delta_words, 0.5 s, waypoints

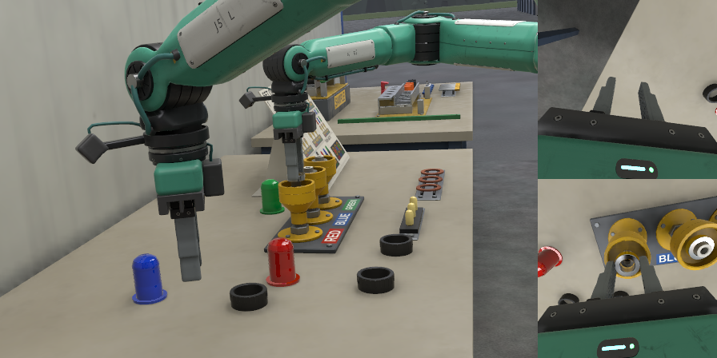R 27 299 1315, 0 100 -1, 26 0 97, 35. L -109 261 729, 0 100 -1, -9 0 100, 34. Base. Camera 442, -2 23 97, 100 8 0

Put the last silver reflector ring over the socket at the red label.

R right 1 down 13 close 2 L right 0 B500500500
